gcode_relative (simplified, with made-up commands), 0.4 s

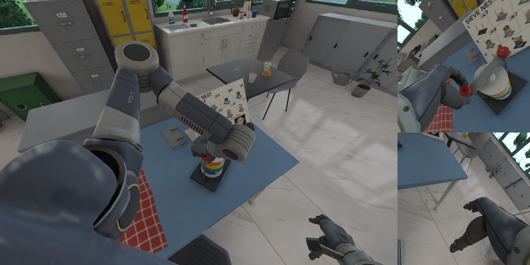R 353 -267 902, 0 1 -100, 100 0 0, 96, tips 15 -12 123, 21 102 125, 4 107 125, -12 107 122, -28 105 102. L 378 167 1035, 0 -1 -100, -34 -94 0, 24, tips 15 -27 124, 23 -64 125, 6 -66 125, -10 -43 56, -22 -42 51. Base. Head 30 48. Camera 101 39 1511, 58 33 -75, 50 -87 0

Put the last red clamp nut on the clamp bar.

T2 G91 G1 X0.2 Y-0.9 Z-2.4 A0.0 B0.0 C0.0 S8.9
T2 M100 (thumb) -0.6 1.8 0.1
